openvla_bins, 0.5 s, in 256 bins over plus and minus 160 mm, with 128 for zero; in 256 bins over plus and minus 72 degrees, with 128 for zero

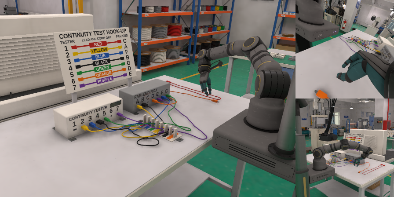R 316 -28 1348, 31 95 9, -61 27 -74, 10, tips 13 23 105, 13 56 105, 5 36 62. Base. Camera 525, 3 -93 -37

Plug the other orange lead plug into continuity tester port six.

128 128 128 128 128 128 34 128 128 128 128 128 128 128 128 128 132 79 128
